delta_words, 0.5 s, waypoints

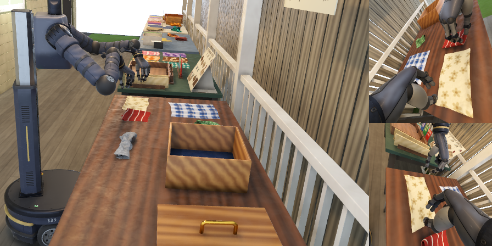R -299 553 2136, 0 100 0, 63 0 77, 21, tips 15 29 124, 24 65 125, 6 65 125, -10 41 66, -21 39 60. L -230 553 2336, 0 100 0, -65 0 76, 21, tips 15 -29 124, 24 -64 125, 6 -65 125, -10 -40 66, -22 -39 59. Base. Camera 686, 3 33 94, 100 -8 0

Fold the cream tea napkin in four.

R right 8 down 35 away 44 ccw 34 open 14t500492500i500507500m500507500r500500500l500500500 L right 38 down 35 near 41 cw 29 open 13t500507500i500493500m500493500r500500499l501500500 B500500500
